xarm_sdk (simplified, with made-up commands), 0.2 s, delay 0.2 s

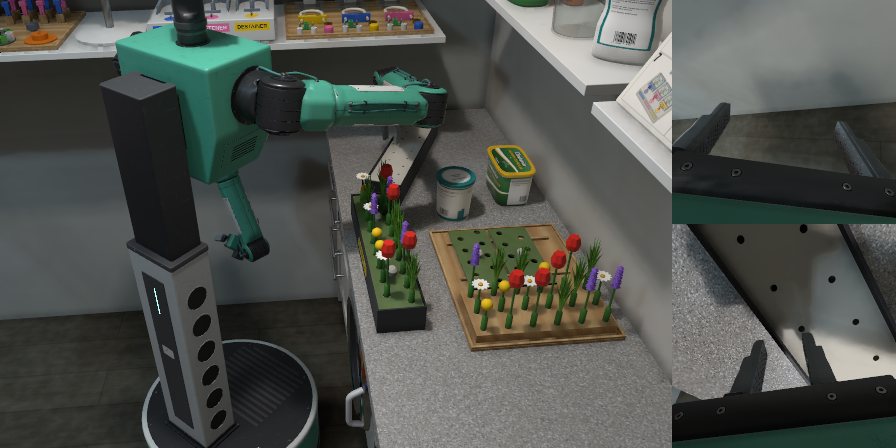R 693 -143 994, 13 -1 -99, -11 -99 0, 38. L 330 287 586, 24 86 -44, 59 -49 -64, 110. Base. Camera -893 -1175 1939, 65 52 -56, 62 -79 -2
right.set_servo_cartesian([693.4, -142.6, 993.9, -180.0, -7.3, -6.6])
right.set_gripper_position(293)
left.set_servo_cartesian([330.4, 286.8, 586.0, -124.7, -38.7, 8.1])
left.set_gripper_position(850)
base.move(0.0, 0.0, 0.0)

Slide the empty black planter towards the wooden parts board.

right.set_servo_cartesian([648.1, -187.9, 1013.0, -182.3, -2.1, -0.3])
left.set_servo_cartesian([330.3, 286.9, 586.2, -124.6, -38.7, 8.1])
